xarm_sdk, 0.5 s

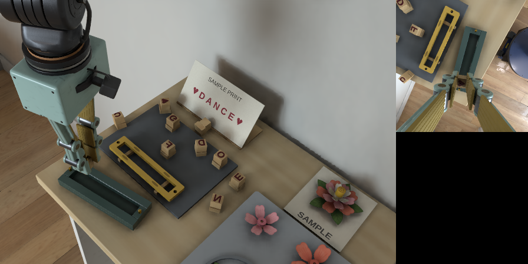R 576 334 97, 2 0 -100, -95 -32 -2, 19. Camera 343 -109 727, 51 41 -76, 68 -73 7
arm.set_servo_cartesian([576.1, 334.4, 97.0, -178.8, -0.6, -71.1])
arm.set_gripper_position(90)

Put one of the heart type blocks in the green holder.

arm.set_servo_cartesian([567.5, 354.7, 84.0, -180.1, 0.2, -78.1])
arm.set_gripper_position(50)
